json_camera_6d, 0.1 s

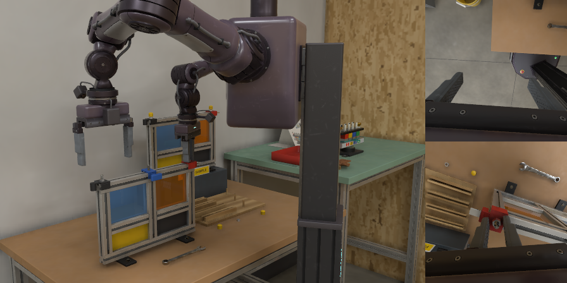R -82 56 1573, 1 98 19, -37 18 -91, 23. L -246 33 1054, 1 98 18, 72 -13 68, 110. Base. Camera 1344, -1 -98 -19
{"right": {"position": [-0.082, 0.056, 1.573], "rotation": [0.930, 0.062, -0.361, -0.367, 0.179, -0.913], "gripper": 0.023}, "left": {"position": [-0.246, 0.033, 1.054], "rotation": [-0.689, -0.127, 0.713, 0.724, -0.133, 0.677], "gripper": 0.110}, "base": [0.000, 0.000, 0.000]}

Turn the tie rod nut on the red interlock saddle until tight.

{"right": {"position": [-0.082, 0.055, 1.573], "rotation": [0.964, 0.042, -0.264, -0.267, 0.180, -0.947], "gripper": 0.023}, "left": {"position": [-0.246, 0.033, 1.054], "rotation": [-0.690, -0.127, 0.713, 0.724, -0.132, 0.677], "gripper": 0.110}, "base": [0.000, 0.000, 0.000]}
